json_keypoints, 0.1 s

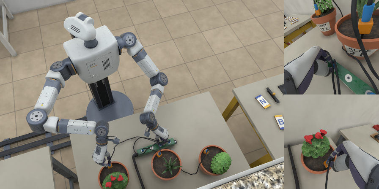R 641 -234 221, 32 16 -94, 46 -89 1, 0, tips 16 37 124, 16 54 125, 7 44 65, -10 42 58, -22 41 53. L 662 108 62, 25 -23 -94, -68 -73 0, 0, tips 11 -36 125, 16 -59 126, 6 -43 75, -10 -40 66, -22 -39 59. Base. Camera 1007 -219 1540, -42 24 -87, 52 85 -1
{"right": {"points": [603.1, -252.6, 332.9, 636.4, -225.1, 220.5, 645.6, -242.9, 220.7], "thumb": [16.0, 37.3, 123.9], "index": [16.3, 54.3, 125.1], "middle": [6.8, 44.1, 65.2], "ring": [-10.0, 42.4, 58.0], "little": [-21.8, 41.0, 52.5]}, "left": {"points": [631.9, 136.1, 174.8, 655.4, 100.4, 62.2, 669.3, 115.5, 62.1], "thumb": [11.0, -35.7, 125.1], "index": [15.6, -58.8, 125.9], "middle": [6.4, -43.5, 74.5], "ring": [-9.9, -40.1, 66.0], "little": [-21.5, -39.0, 59.3]}, "base": [0.0, 0.0, 0.000]}

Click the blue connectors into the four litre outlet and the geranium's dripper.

{"right": {"points": [605.6, -252.8, 325.5, 637.6, -225.3, 212.6, 646.8, -243.1, 212.7], "thumb": [16.0, 43.5, 122.0], "index": [17.3, 47.8, 123.1], "middle": [6.8, 44.5, 64.2], "ring": [-10.0, 42.8, 57.0], "little": [-21.5, 41.3, 51.9]}, "left": {"points": [635.2, 134.5, 187.3, 658.5, 98.8, 74.7, 672.4, 113.8, 74.6], "thumb": [14.5, -40.8, 123.5], "index": [16.6, -52.9, 124.9], "middle": [5.7, -43.1, 74.2], "ring": [-10.0, -40.6, 66.0], "little": [-20.9, -38.8, 59.8]}}
